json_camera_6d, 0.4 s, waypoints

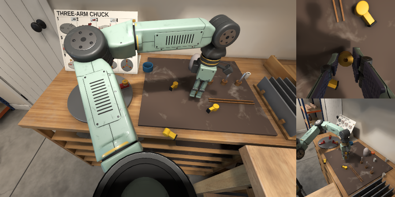R 208 -35 552, 1 63 78, -27 75 -60, 28. Camera 1338, 0 -63 -78
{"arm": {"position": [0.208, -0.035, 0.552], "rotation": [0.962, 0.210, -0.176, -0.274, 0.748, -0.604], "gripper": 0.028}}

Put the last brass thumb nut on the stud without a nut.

{"arm": {"position": [0.145, -0.027, 0.540], "rotation": [0.966, -0.202, 0.163, 0.260, 0.748, -0.611], "gripper": 0.020}}
